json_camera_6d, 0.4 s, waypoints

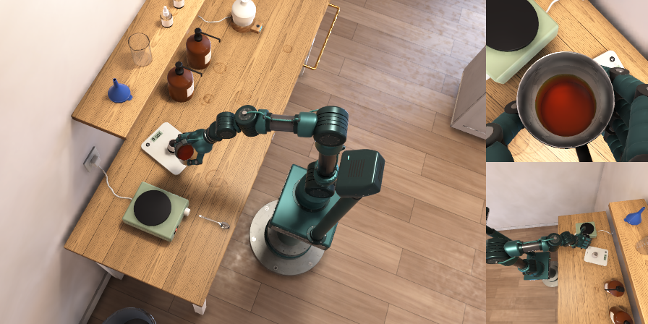R -218 -39 1705, -65 36 67, -35 -92 15, 66, tips 0 -44 144, 35 30 146, 12 39 147, -12 41 147, -35 36 147. Camera 1797, 7 -40 -92
{"arm": {"position": [-0.218, -0.039, 1.705], "rotation": [-0.677, 0.139, -0.723, -0.353, -0.923, 0.153], "gripper": 0.066, "thumb": [0.000, -0.044, 0.144], "index": [0.035, 0.030, 0.146], "middle": [0.012, 0.039, 0.147], "ring": [-0.012, 0.041, 0.147], "little": [-0.035, 0.036, 0.147]}}

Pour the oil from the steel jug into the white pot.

{"arm": {"position": [-0.228, -0.101, 1.775], "rotation": [-0.756, -0.004, -0.655, -0.108, -0.985, 0.131], "gripper": 0.051, "thumb": [0.000, -0.011, 0.137], "index": [0.035, 0.024, 0.145], "middle": [0.012, 0.020, 0.144], "ring": [-0.012, 0.019, 0.144], "little": [-0.035, 0.022, 0.145]}}
